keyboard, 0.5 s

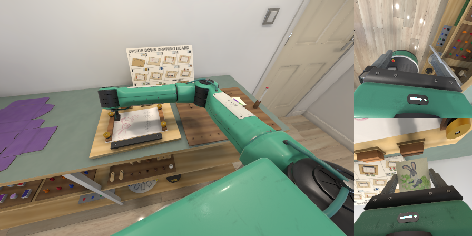R -294 378 536, -21 53 82, -96 3 -26, 86. L -609 443 -182, 1 100 1, -21 0 98, 110. Base. Head -23 46. Camera 486, 0 72 70, 100 0 0

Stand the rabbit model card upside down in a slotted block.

R> a4 f2 s1 j1 x10
